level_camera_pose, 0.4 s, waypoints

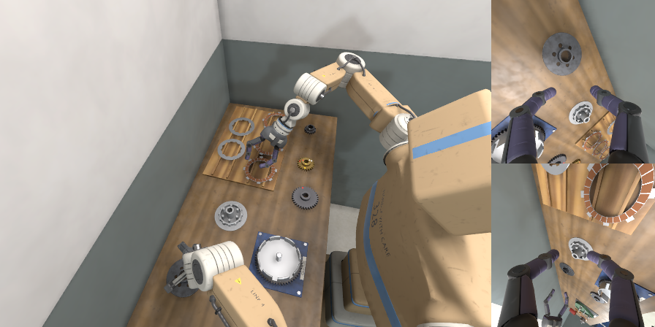R -3 740 589, -58 78 -23, 81 53 -23, 44, tips 0 -31 146, 0 30 146. L -182 750 239, -29 90 32, -62 -43 66, 54, tips 0 36 146, 0 -35 147. Base. Camera 896, -4 79 61, 100 5 0
R499685397442578477581553477044t500500500i500500500 L454688310471590532438457566054t500500500i500500500 B500500500

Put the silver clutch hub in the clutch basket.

R493687390445580478577559523044i500499500 L448688310456587522472464589054t500499500
